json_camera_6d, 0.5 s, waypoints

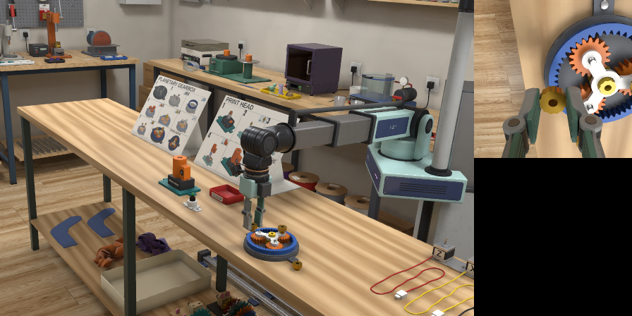R 43 173 1420, -5 95 32, 80 -15 58, 24. Base. Camera 707, 5 -95 -32
{"arm": {"position": [0.043, 0.173, 1.420], "rotation": [-0.593, -0.285, 0.753, 0.804, -0.148, 0.576], "gripper": 0.024}, "base": [0.000, 0.000, 0.000]}

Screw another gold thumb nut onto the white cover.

{"arm": {"position": [0.060, 0.165, 1.455], "rotation": [-0.975, 0.024, -0.221, -0.217, -0.321, 0.922], "gripper": 0.000}, "base": [0.000, 0.000, 0.000]}
